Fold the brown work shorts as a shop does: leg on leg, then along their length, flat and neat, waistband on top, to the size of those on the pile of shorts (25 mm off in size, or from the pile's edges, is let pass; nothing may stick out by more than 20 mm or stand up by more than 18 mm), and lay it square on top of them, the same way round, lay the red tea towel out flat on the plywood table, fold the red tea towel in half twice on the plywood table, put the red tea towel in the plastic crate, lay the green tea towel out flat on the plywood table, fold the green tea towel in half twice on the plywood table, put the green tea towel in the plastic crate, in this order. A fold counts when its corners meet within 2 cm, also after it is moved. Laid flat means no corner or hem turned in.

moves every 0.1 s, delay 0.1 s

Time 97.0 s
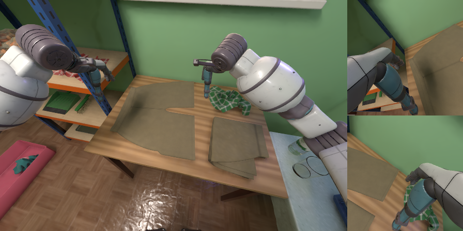C551 R542602379500600500509500600119t521486652i530630654m506630654e628589292 L422592362500600500500500400119t521514652i530371654m506370654e349584260 E500552

R497509522t500507501i500493501m500492500 L508509519500496500500t500493501i500507501m500508500
R497511527t500509501i500491501m500490500 L509511523500495500500t500491501i500509501m500510500
R497512529t500510500i500490500m500490500 L510513525500495500500t500490500i500510500m500510500
R497511528t500511500i500490500m500490500e489500510 L510512524500495500500t500489500i500510500m500510500
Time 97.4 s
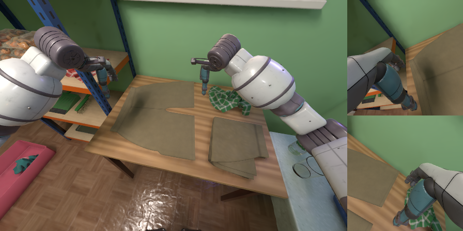C551 R541605388500600499509500600104t522495653i530620655m506620654e625590294 L426595370501600499506499400104t522504653i530380655m506380654e354587266 E500552

R497511527t500511500i500490500m500489500e489499509 L510513523501495501500t500489500i500510500m500511500
R497511527t500511500i500490500m500489500e488500509 L510512523501495501500t500489500i500510500m500511500
R496511527t500511500i500490500m500489500 L510513523501495500500t500489500i500510500m500511500
R497513526t500511500i500490500m500489500 L509514523501495500500t500489500i500510500m500511500
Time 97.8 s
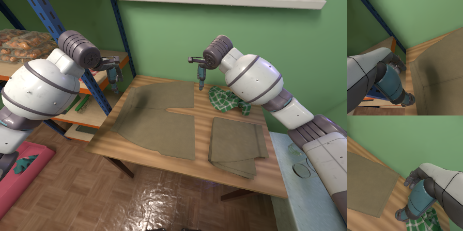C551 R540610400501600499509500600077t522509653i530606655m506607654e619590299 L430601380500600499513499401076t522491653i530394655m506394654e361592274 E500552

R497512526t500510500i500489500m500489500 L508514523501495500500t500490500i500510500m500511500
R498511525t500509500i500489500m500489500 L508514522500495500500t500491500i500511500m500510500
R497511524t500508500i500495500m500495500 L508514521500495500500t500493500i500505500m500505500
R497511523t500502500i500496500m500497500 L508514521501495501500t500498500i500504500m500503500
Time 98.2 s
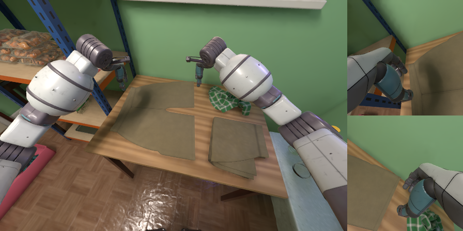C551 R538615410500600499509501600051t522522653i530593655m506593654e613591303 L433607389501600499520499402051t522478653i530407655m506407654e369595280 E500552

R497512523t500502500 L508514521501495501500t500498500
R497512522t500504499i500495499m500497499 L507515520501495500500t500496499i500506499m500503499
R497513521t499500500i500500499m500499500e489498508 L506516520t499500500i500501500m500501500
R497512521t499500500i500501500 L504515520t500499500i500499500e511502509
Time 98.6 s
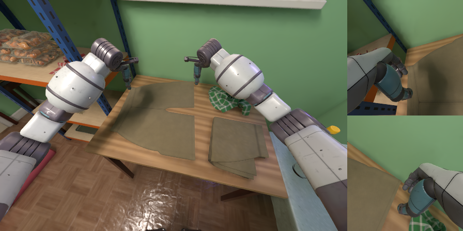C551 R537620419500600499509501600043t522526653i530589654m506590654e607591306 L436613397500600499527499404044t522474653i530411654m506410654e376598286 E500552

R498511521t500499500 L502515521500499500500e510500509
R497511521 L500515521
R498513520 L498517522501499500500
R498513520 L496517522
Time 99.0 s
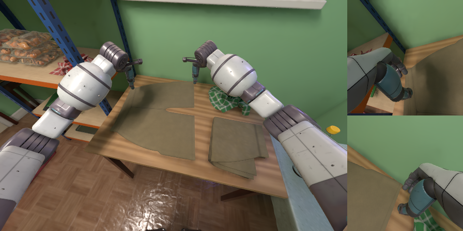C551 R536625428500600500509500600045t521525653i530591655m506591654e602590310 L437619406500600499528499404045t521475653i530409655m506409654e380598290 E500552

R497512519 L495517522501499500500
R497512519 L494517522
R497512518 L491518523501499500500
R498513518 L490518523501499500500
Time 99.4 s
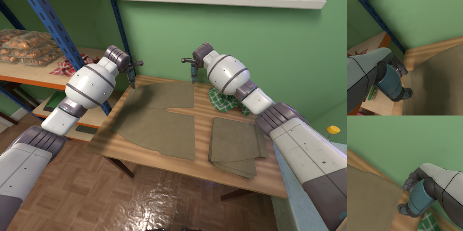C551 R535630436500600500509500600045t521525653i530591655m506591654e595589313 L434626415500600499529499404045t521475653i530409655m506409654e385599292 E500552

R498512517 L490518523501498500500
R498513516500500500500 L489517523
R498512515 L489517521
R498510513 L490515518e506496507
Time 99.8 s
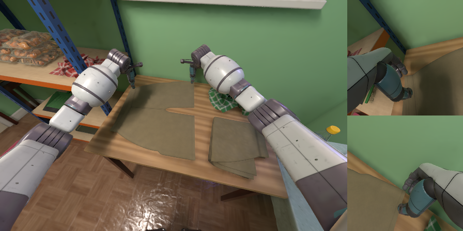C551 R534634442500600499509501600045t521525653i530591655m506591654e589589316 L431633423500600499531499405045t521475653i530409655m506409654e389599296 E500552

R499507510 L491513514500499500500e504496506
R500506509m500505501 L493508511
R501506508m500508501 L497506507
R501506506m500511501
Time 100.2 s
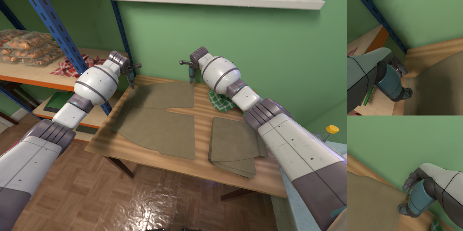C551 R534637447500600502510498599041t521525653i530591655m506583654e585589318 L427637430500600499531499405045t521475653i530409655m506409654e392598300 E500552

Rm500513501
Rm500515501
Rm501516501 L500503502
Rm501516501
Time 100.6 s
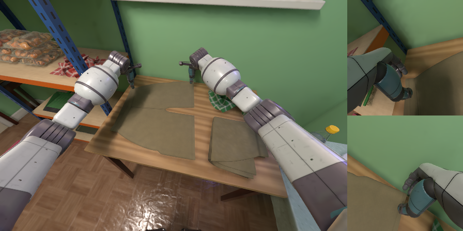C551 R533637446501600504511496599042t521525653i530591655m505584654e585589317 L427637430500600500531499405045t521475653i530409655m506409654e392598299 E500552

Rm501517501 L500504503
Rm501517501 L500505504
Rm501518501 L500505505
Rm501518500
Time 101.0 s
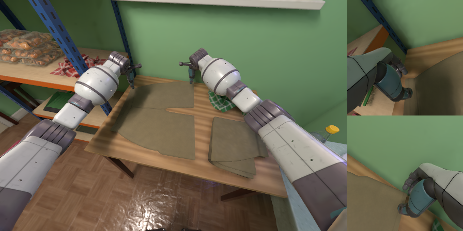C551 R533637446501600504511496599043t521525653i530591655m506587654e586590317 L427638431500600500531500405045t521475653i530409655m506409654e392598300 E500552

R502503508m501518500
Rm501519500
hold
R501502503m501520500
R499502495m501520500
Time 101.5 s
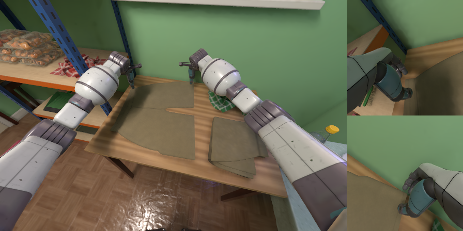C551 R533638446501600504511496599044t521525653i530591655m506588654e586590317 L427638431500600500531500405045t521475653i530409655m506409654e392598300 E500552

R498502493498498500500
R498500497504498500500e511504494
R499500502511498499500m501504500
R501500504514499498500m500499500
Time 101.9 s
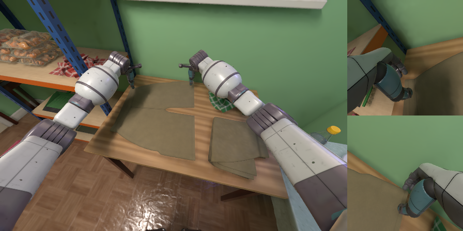C551 R533639442500600507510493599052t521525653i530591655m506605654e589592313 L427639430500600499531499405045t521475653i530409655m506409654e392598299 E500552

R501502505516499498500m500496501
R501503506517499499500m499494501
R501505505516499499500m499490500
R501503505514500499500m499490499 L500501500
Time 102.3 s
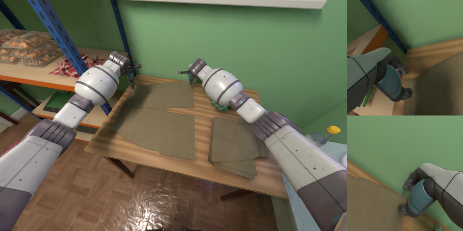C551 R533639446503596528509472596051t521525653i530591655m507601655e593598309 L427638430500600499531499405045t521475653i530409655m506409654e392598299 E500552

R500502504511500499500
hold
hold
hold
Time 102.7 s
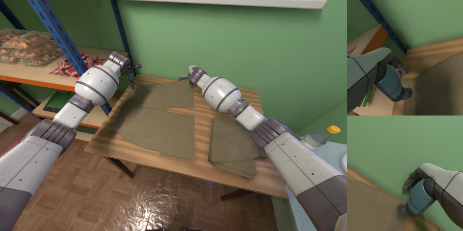C551 R533640448504591542508458590046t521525653i530591655m506592654e594603305 L427639430500600499531499405045t521475653i530409655m506409654e392598299 E500552

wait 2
R500502500
R500504500e501498500
R500505500
R501505500
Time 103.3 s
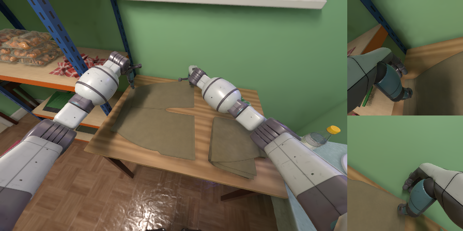C551 R533641448504591542508458590046t521525653i530591655m506591654e594603305 L427639430500600499531499405045t521475653i530409655m506409654e392598299 E500552

R500506500
R500505500
R500504500
R500505500
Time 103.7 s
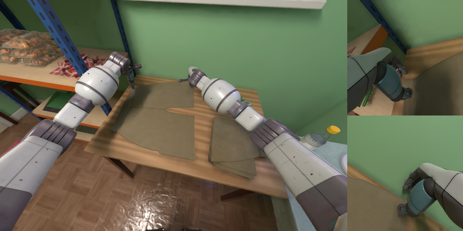C551 R533643448503591542508458590046t521525653i530591655m506591654e594603305 L427639430500600499531499405045t521475653i530409655m506409654e392598299 E500552

R500505500
R500505500
R501505500
R500505500
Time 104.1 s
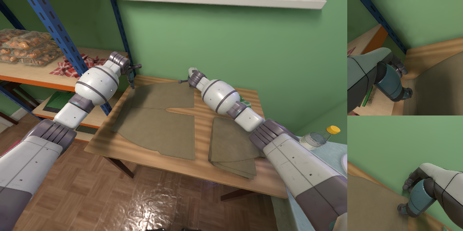C551 R533645448504591542508458590046t521525653i530591655m506591654e593604304 L427639430500600499531499405045t521475653i530409655m506409654e392598299 E500552

R500506500
R500500500t500500501
hold
hold
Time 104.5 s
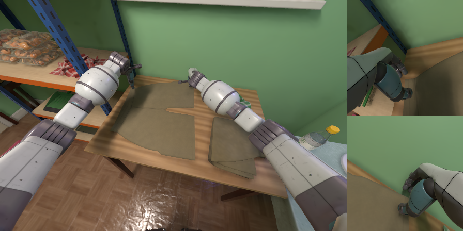C551 R533645448503591542508458590045t521526653i530591655m506591654e593604305 L427639431500600499531499405045t521475653i530409655m506409654e392598299 E500552

hold
hold
hold
R500501500
R500503499498500500500t500499500
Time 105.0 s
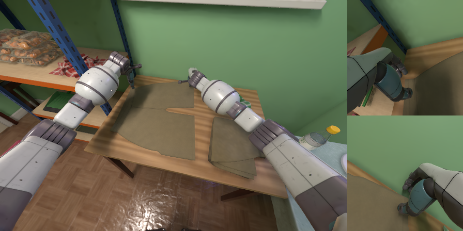C551 R533645448503591542508458590045t521526654i530591655m506591654e593604304 L427639430500600499531499405045t521475653i530409655m506409654e392598299 E500552

R500503497496501500500
R500502496495501500500
R499502496494500500500t499497500
R500502497494500501500t499496500
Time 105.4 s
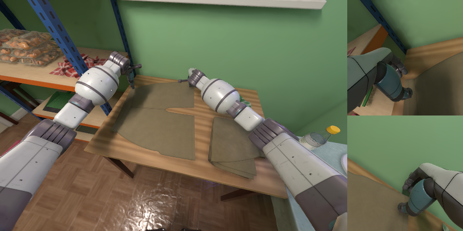C551 R533645446504593537509463592043t522528653i530591655m506591654e593603305 L427639430500600499531499405045t521475653i530409655m506409654e392598299 E500552

R500502497493500501500t499495500
R500501497493500501500t500495500
R499501497492500500500t500494500
R500502496492500501500
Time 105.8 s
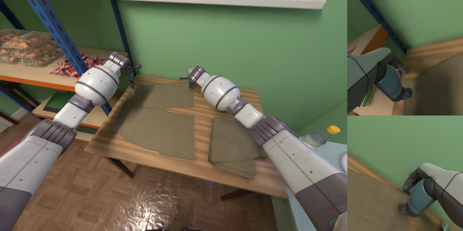C551 R533646445503596528509472596045t521526653i530591655m506591654e592601307 L427639430500600499531499405045t521475653i530409655m506409654e392598299 E500552

R500502496492500501500t500496501
R500502496493500501500
R499501497493500500500
R499502497492500500500
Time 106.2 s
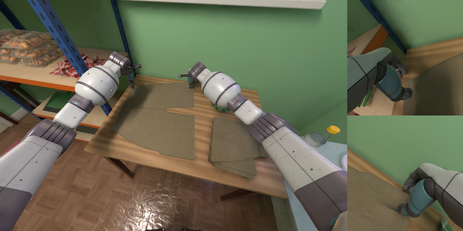C551 R533647443502598518509482598047t521524653i530591655m506591654e591599309 L427639430500600499531499405045t521475653i530409655m506409654e392598299 E500552

R499502498492500501500t500498500
R500502499492500501500t500499500
R501502501494500501500
Rt500500501
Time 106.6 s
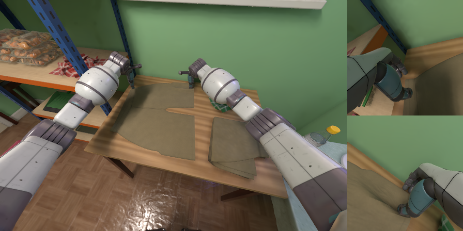C551 R533647441501600506510494599047t521523653i530591655m506591654e588596311 L427639430500600499531499405045t521475653i530409655m506409654e392598299 E500552

R500500500499500500500
Rt500501500
hold
hold
Rt500501500 L501502498
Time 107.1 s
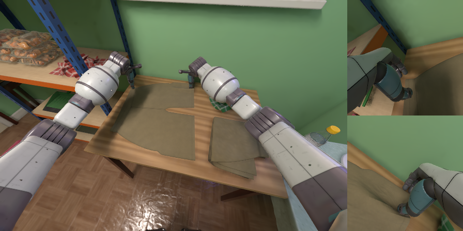C551 R533647441501600505510495599046t522524654i530591655m506591654e587595312 L427639430500600499531499405045t521475653i530409655m506409654e392598299 E500552

L503503496501500500500
R499500499 L504506493502500501500
R499500498 L504508493503500501500
L503510494
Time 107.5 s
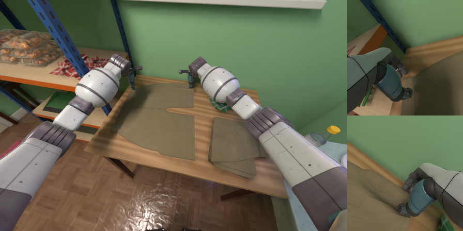C551 R533647441501600505510495599045t522525654i530591655m506591654e587595312 L428640429500600501531501405045t521475653i530409655m506409654e391599297 E500552

L501511496501500500500
L501510499501500501500
L500510500
L500509500
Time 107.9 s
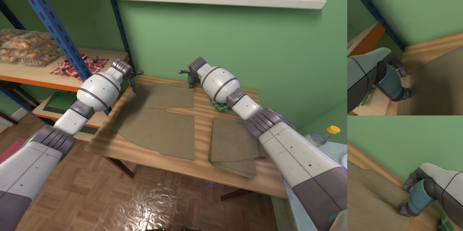C551 R533647441501600505510495599045t522525654i530591655m506591654e588596312 L429645427499600503531504405045t521475653i530409655m506409654e391602295 E500552

L500507500
L500504500
L500502500
hold
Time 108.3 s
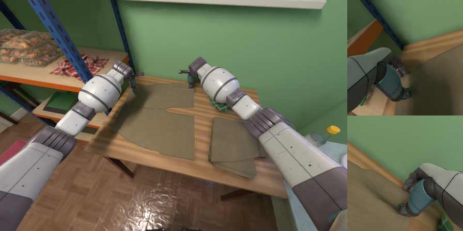C551 R533647441501600505510495599045t522525654i530591655m506591654e588596312 L428647427499600503531503405045t521475653i530409655m506409654e392603294 E500552

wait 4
L501498499
L501497498
hold
hold
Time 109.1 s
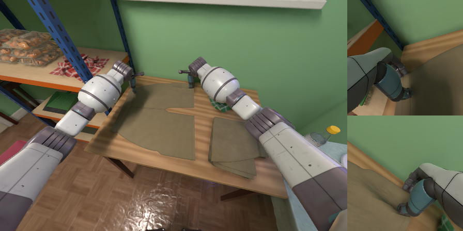C551 R533647441501600505510495599045t522525654i530591655m506591654e588596312 L429646427499600503531504405045t521475653i530409655m506409654e391603294 E500552

hold
R500501500
R500502500 L500502500
R500504500 L500503500
R500505500 L500504500
Rt500500499 L500504500
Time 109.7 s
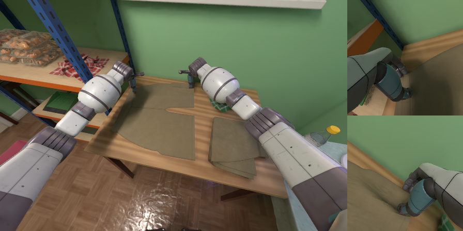C551 R533648441501600505510495599045t522525654i530591655m506591654e587596312 L429647427499600503531503405045t521475653i530409655m506409654e391603294 E500552

L500505501
L500505501
Rt500499500 L500504501
L500505501
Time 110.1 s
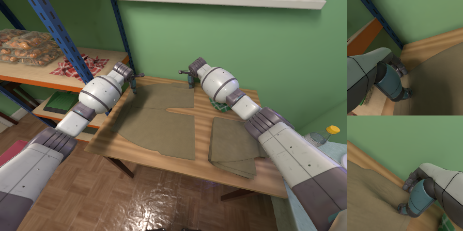C551 R533648441501600504510496599045t522525653i530591655m506591654e587596312 L429648427499600503531503405045t521475653i530409655m506409654e392604294 E500552

R500504500
Rt499499501
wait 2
Rt500501500i500497500m500498500 Lt500498500i500503500m500503500
Rt500504500i500495500m500495500 Lt500496500i500506500m500505500
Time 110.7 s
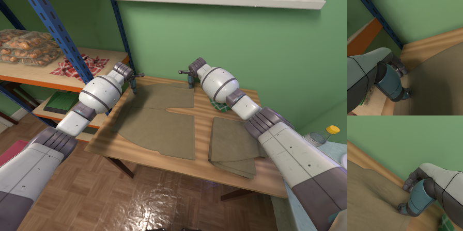C551 R533648441501600504510496599044t521526653i530591655m506591654e587596313 L429648427499600503531503405045t521475653i530409655m506410654e392604295 E500552

Ri500495500 Lm500505500
R501505501t500504500i500494500m500496500 Lt501495500i500506500m500505500
Rt500505500i500494500m500496500 Li500506500m500505500
Ri500494500m500496500 Lt501495500i500506500m500505500
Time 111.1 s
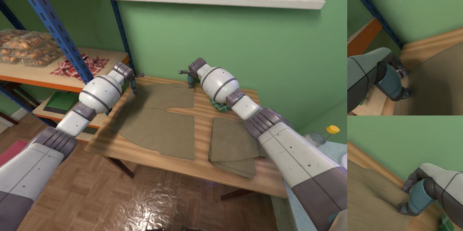C551 R533648441500600504510496599036t521528653i530584655m506586654e587596313 L429648427499600503531503405037t521473653i530416655m506416654e392604295 E500552

Rt500505500i500494500m500496500 Lt501500500i500506500m500505500
Rt500506500i500494500m500495500 Li500506500m500505500
Ri500494500 Li500506500m500505500
Rt500506499i500493499m500495500 Li500507500m500505500
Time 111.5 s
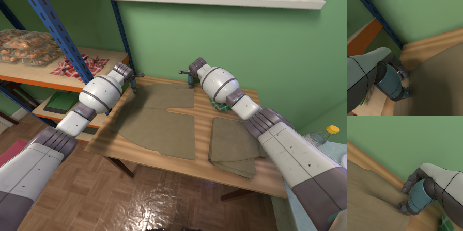C551 R533648441500600504510496599026t521532654i530577655m506580654e587596313 L429648427499600503531503405030t521474653i530424655m506422655e392604295 E500552

Rt500506499i500493499m500495500 Li500507500m500505500
Rt500505500i500494500m500495500 Li500507499m500505500
Rt500504500i500496500m500495500 Li500508499m500506500
Rt500504500i500495500m500495500 Li500507500m500506500
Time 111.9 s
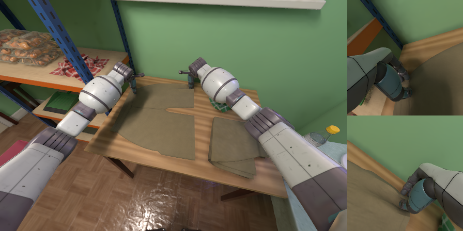C551 R533648441501600504510495599014t521537653i530570655m506574654e587596313 L429648427499600503531503405024t521474653i530431655m506428655e392604295 E500552

Rt500505500i500494500m500495500 Li500506500m500506500
R500505501t500505500i500494500m500495500 L500506500i500505499m500506500
Rt500505500i500494499m500495500 Lm500506500
Rt500501500m500495500 L500505501t501493500i500504499m500502499
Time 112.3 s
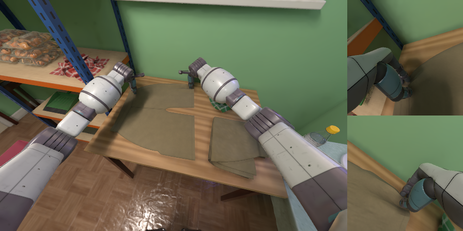C551 R533648441501600505510495599006t521541654i530565656m506568654e587596313 L429648427499600503531503405016t521473653i530439654m506435655e392604295 E500552

Rm500495500 L499505501t502479496i499511496m500505497
Rm500495500 Lt503465490i499518491m501509494
Rt502513496i500490496m500497498 L499505501t504462487i499519490m501511494
Rt503527491i499481492m501494496
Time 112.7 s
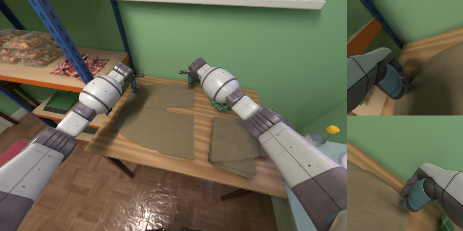C551 R533648441501600505510495599002t521540654i530564655m506563655e587596313 L429649427499600503531503405000t522464652i529445652m507442651e392604294 E500552

Rt505538485i498475488m501491494 Lm500506498
Rt504536485 L499505501t504467488m500506498
Lt504466487i499519490
R500505501t505535485i497474488m501491495 Lm500506497
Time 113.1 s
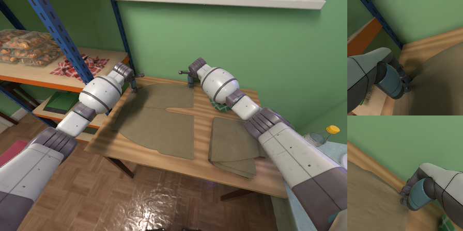C551 R533648441500600505510495599000t521546653i531562655m506561653e587596313 L429649427499600503531503405000t522462652i529444653m507445651e392604294 E500552

R500506501 Lt504466487
Rm501490495
Rt505536484 Lt504465487m501504498
hold
